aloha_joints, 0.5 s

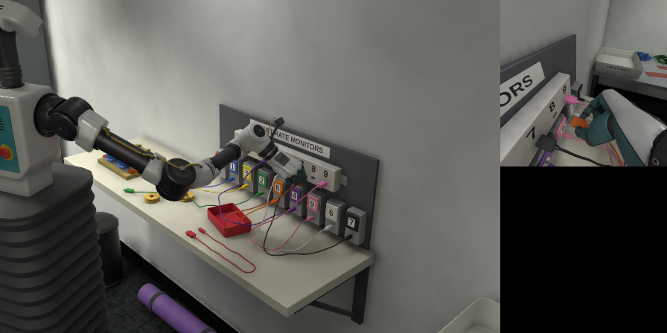R joints 12 58 77 11 -79 118, 417 -738 1066, 48 -23 -85, -43 -90 0, 5, tips 15 33 125, 15 60 126, 7 45 62, -11 43 55, -22 42 50. Torso joints 444. Base. Camera -1138 -1170 1829, 85 33 -41, 37 -93 1
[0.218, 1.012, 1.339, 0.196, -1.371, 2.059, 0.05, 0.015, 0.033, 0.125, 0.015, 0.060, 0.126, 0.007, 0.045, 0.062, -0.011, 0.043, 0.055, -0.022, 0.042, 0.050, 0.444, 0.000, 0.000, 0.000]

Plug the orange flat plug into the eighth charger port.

[0.231, 1.002, 1.323, 0.188, -1.365, 2.054, 0.00, 0.017, 0.049, 0.120, 0.019, 0.042, 0.120, 0.007, 0.045, 0.062, -0.011, 0.044, 0.055, -0.022, 0.042, 0.050, 0.444, 0.000, 0.000, 0.000]
